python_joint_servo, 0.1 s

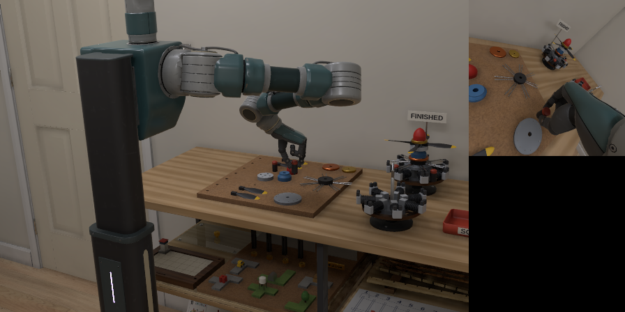R joints 78 55 -107 127 38 -101 133, 439 -225 123, 5 -4 -100, 58 -81 6, 3, tips 15 34 124, 15 60 125, 6 44 64, -10 42 56, -22 41 51. Torso joints 778. Base. Camera -1105 -952 695, 82 49 -30, 50 -86 -5
arm.servo_j([1.369, 0.956, -1.866, 2.224, 0.655, -1.757, 2.320])
arm.gripper.move(0.003)
arm.move_thumb(0.015, 0.034, 0.124)
arm.move_index(0.015, 0.060, 0.125)
arm.move_middle(0.006, 0.044, 0.064)
arm.move_ring(-0.010, 0.042, 0.056)
arm.move_little(-0.022, 0.041, 0.051)
torso.move(0.778)
base.move(0.000, 0.000, 0.000)

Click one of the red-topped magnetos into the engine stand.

arm.servo_j([1.388, 1.179, -1.888, 2.300, 0.574, -1.680, 2.194])
arm.gripper.move(0.000)
arm.move_thumb(0.017, 0.053, 0.117)
arm.move_index(0.019, 0.041, 0.118)
arm.move_middle(0.006, 0.045, 0.063)
arm.move_ring(-0.010, 0.043, 0.056)
arm.move_little(-0.021, 0.041, 0.051)
